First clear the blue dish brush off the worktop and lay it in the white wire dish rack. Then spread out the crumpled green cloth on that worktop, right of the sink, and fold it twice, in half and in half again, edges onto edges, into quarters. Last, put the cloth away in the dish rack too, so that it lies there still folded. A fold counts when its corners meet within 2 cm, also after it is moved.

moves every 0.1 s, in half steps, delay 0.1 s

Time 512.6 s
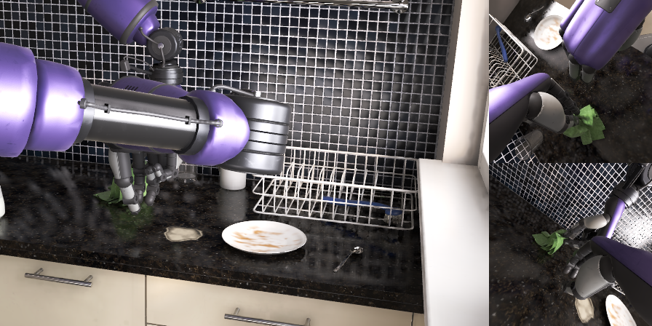C516 R441633642505598517530482594023t526557718i541606719m511606719r483571615l463569605e503554502 L438625685448582524425443534000t526436718i542413719m512410719r482425598l461426589e352475684

hold
L507506492e534538505
L520514487e540552508
L527518486e545558508
L526518484e542558507
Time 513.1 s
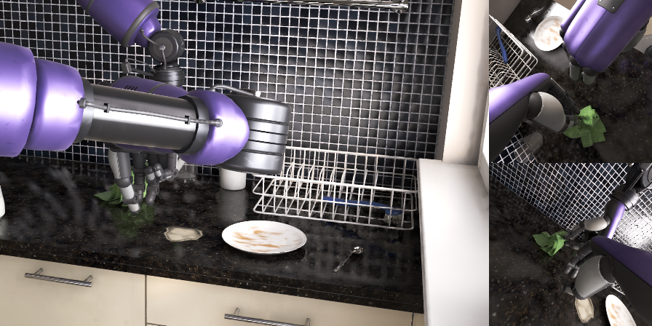C516 R441633642506598517530482594023t526557718i541606719m511606719r483571615l463569605e503554502 L441627683448582523425443534000t526436718i542413719m512410719r482425598l461426589e354480686

L523518483500500496500e537552506
L521518484498500492500e530546505
L522518486496500488500e520542508
L521518489495500487500e511544512
L517516489494500485500e508538511
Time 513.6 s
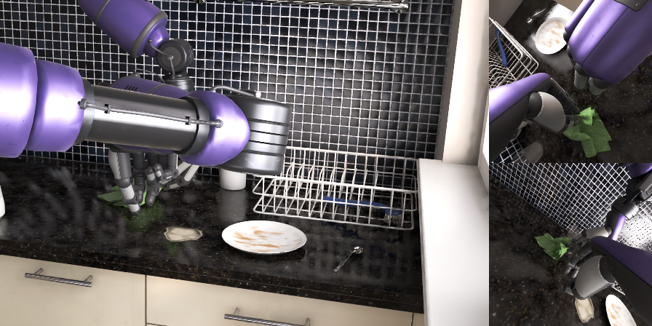C516 R441633642505598517530482594023t526557718i541606719m511606719r483571615l463569605e503554502 L448633680451584522423446535000t526436718i542413719m512410719r482425598l461426589e356487688

L512514489495500487500e507536510
L507506492e513534507
L503500496498500496500e517526502
hold
hold
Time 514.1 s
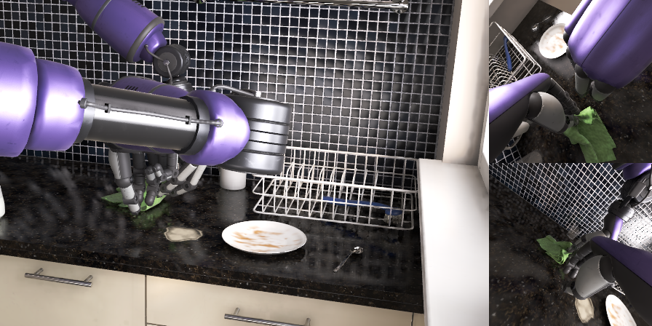C516 R441633642505598517530482594023t526557718i541606719m511606719r483571615l463569605e503554502 L452635678457588519420453536000t526436718i542413719m512410719r482425598l461426589e355488689

L495498498
hold
hold
L497500499496500493500
L499502498494500485500t502482494i498504498m499505497r500501503l501501502
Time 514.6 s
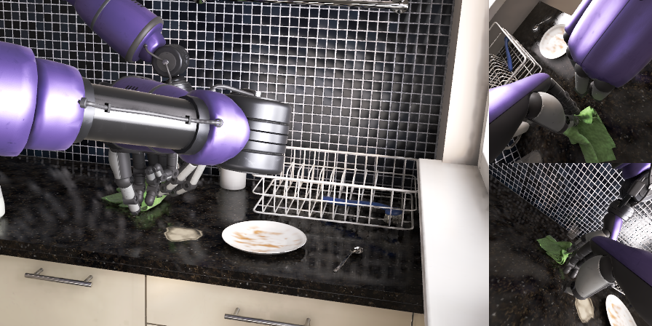C516 R441633642505598517530482594023t526557718i541606719m511606719r483571615l463569605e503554502 L452636678458589519419454537000t526436718i542413719m512410719r482425598l461426589e353489690

L496504500493500481500t501496498i500490501m499493499r500501507l502504508
L497502499491500478500t501506499i500484501m499485500r501506512l502506511
L501500497489500479500t501509500i499484500m500486500r500503513l501503511e466538522
L501500497489500479500t500510501i499487499m500488501r500502509l501501507e478526514
L504502495489498479500t500504500i500495499m500497500r500500504l501500503e486526512
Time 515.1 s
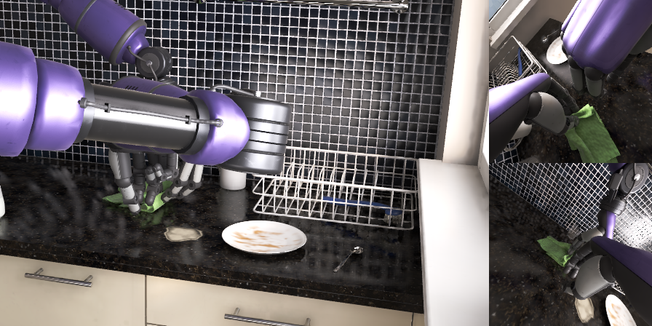C516 R441633642505598517530482594023t526557718i541606719m511606719r483571615l463569605e503554502 L453637677475596512413472540019t526441717i541396720m511395719r483430612l462432601e339492695

L510502493489498479500i501500500r500500503l501500502e490532512
L511502492490500481500t500499500l500500502e495536512
L515502490490500481500i500501500m500501500r500500501e496544513
L519498488490500481500e498542513
L519496485492498484500e507542510
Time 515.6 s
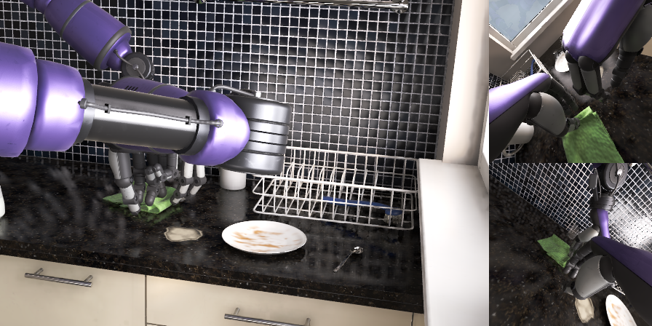C516 R441633642505598517530482594023t526557718i541606719m511606719r483571615l463569605e503554502 L459638674494600503409493542023t526443718i542394719m511393719r483430616l462432604e331495698

L522490486495498491500e522532504
L520482487498500496500e533518499
L515468490e528508497
L505458493e519502497
L495454498e506500499
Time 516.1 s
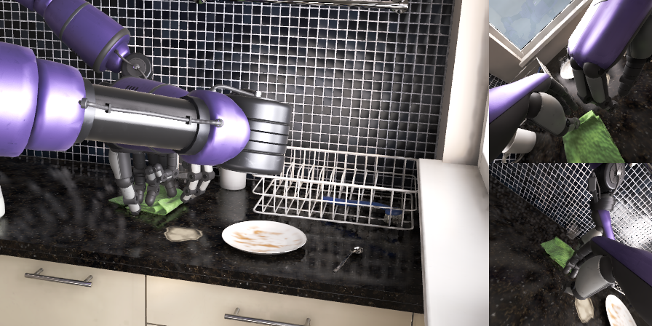C516 R442633642505598517530482594023t526557718i541606719m511606719r483571615l463569605e503554502 L464634672500600500409500542022t526442718i542394719m511394719r483430616l462432604e332493697

L488456504e498502501
L490474503e508514503
Le520522503
hold
hold
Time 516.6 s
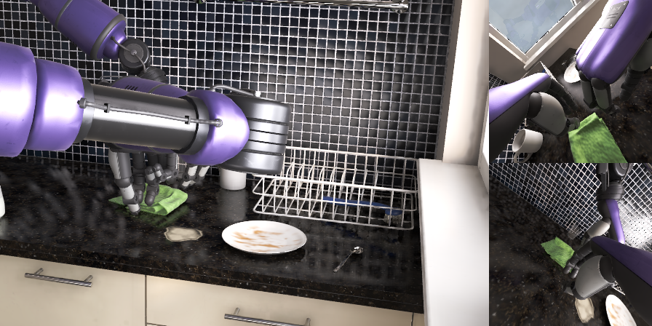C516 R441633642505598517530482594023t526557718i541606719m511606719r483571615l463569605e503554502 L463627672501600500409501542022t526442718i542394719m511394719r483430616l462432604e328491697

L477498508t500505500i500496500m500495500e509518504
L457500518501502497500t500513500i500487500m500487500e486518507
L444504527t500514500i500486500m500486500
L437508531499502498500
L434508534497504499500
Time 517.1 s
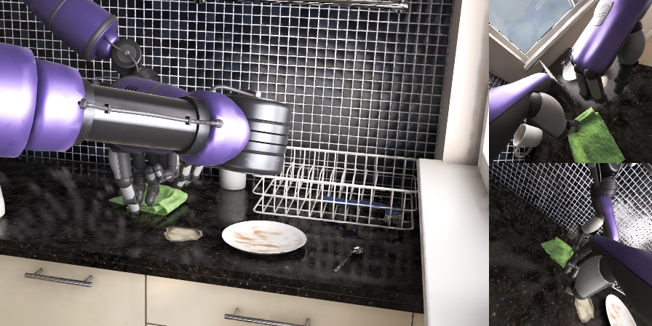C516 R441633642505598517530482594023t526557718i541606719m511606719r483571615l463569605e503554502 L455628676502600500410502542048t526455718i542381719m511381719r483430616l462432605e317492699

L434508534497504499500
L436510533e469532510
L439514530498500501500e476524506
L444516527497500499500
L442518528e480532506
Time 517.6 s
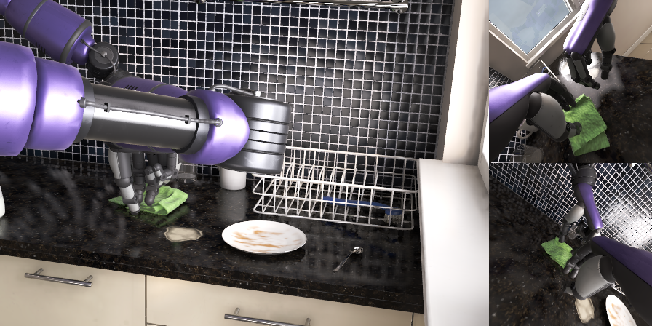C516 R441633642506598517530482594023t526557718i541606719m511606719r483571615l463569605e503554502 L439631685506600498411506544051t526457718i542379719m511379719r483430616l462432605e297501701

L443518530498500501500e488522504
L450518526497500499500e493522504
L462524518e507522505
L476528510e535508507
L488528504e551496507
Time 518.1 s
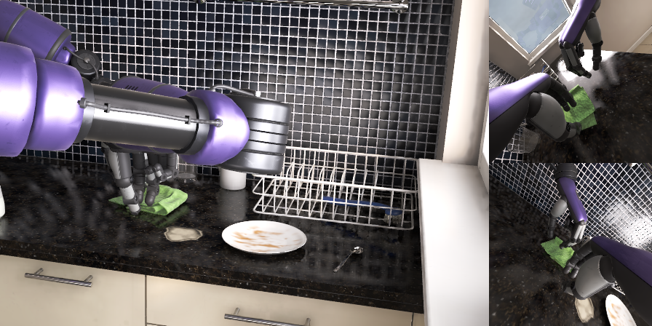C516 R441633642505598517530482594023t526557718i541606719m511606719r483571615l463569605e503554502 L428637691509600496411510544052t526457718i542379719m511379719r483430616l462432605e288507701

L494522501
L496518500
L496514500
L497508499
hold
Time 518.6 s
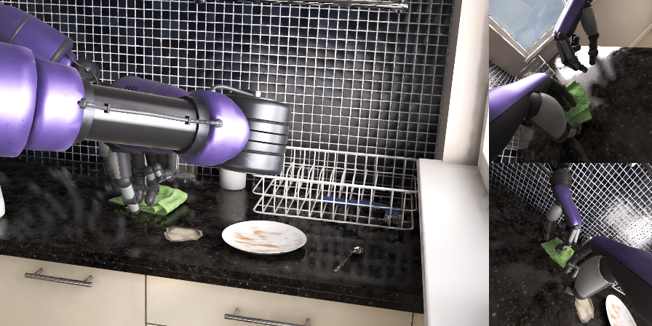C516 R441633642505598517530482594023t526557718i541606719m511606719r483571615l463569605e503554502 L427642691507600496411508544052t526457717i542379719m511379719r483430616l462432605e291506701

hold
hold
L496504497t500495500i500505500m500505500
L500504496
L501504497i500505500m500505500
